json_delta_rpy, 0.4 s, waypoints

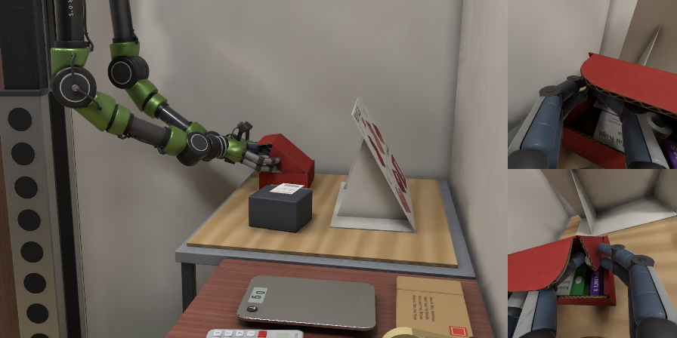R 550 -46 99, 96 2 -30, -6 -96 -27, 19, tips 0 -19 145, 12 16 146, -12 18 147. L 584 104 96, 99 13 -5, 13 -99 8, 0, tips 0 6 144, 12 -8 147, -12 -8 146. Base. Camera 510 -1699 468, -1 97 -23, 100 1 0

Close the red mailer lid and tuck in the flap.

{"right": {"position": {"x": -13.1, "y": 1.9, "z": 2.2}, "rotation": {"roll": 0.0, "pitch": 0.1, "yaw": 0.0}, "grip": 0.04, "thumb": {"thumb_x": 0.0, "thumb_y": 8.5, "thumb_z": -3.2}, "index": {"index_x": 0.0, "index_y": -4.9, "index_z": -1.9}, "middle": {"middle_x": 0.0, "middle_y": -7.1, "middle_z": -2.1}}, "left": {"position": {"x": -0.1, "y": -0.2, "z": 0.8}, "rotation": {"roll": 0.0, "pitch": -0.4, "yaw": 0.1}, "thumb": {"thumb_x": 0.0, "thumb_y": -19.2, "thumb_z": -10.2}, "index": {"index_x": 0.0, "index_y": 24.0, "index_z": -16.0}, "middle": {"middle_x": 0.0, "middle_y": 19.0, "middle_z": -9.0}}, "base": {"forward": 0.0, "left": 0.1, "turn_left": 0.0}}
